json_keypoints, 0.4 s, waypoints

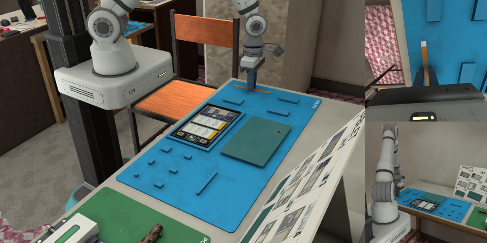R 457 258 12, 0 0 -100, 10 -99 0, 11. Base. Camera 944 -749 568, -53 66 -53, 80 60 -6
{"arm": {"points": [456.6, 257.6, 132.0, 455.0, 273.0, 12.0, 458.2, 242.1, 12.0]}, "base": [0.0, 0.0, 0.000]}

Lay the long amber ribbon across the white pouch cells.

{"arm": {"points": [457.0, 257.3, 145.7, 455.3, 271.2, 25.7, 458.5, 243.2, 25.8]}, "base": [-0.2, 0.0, 0.000]}
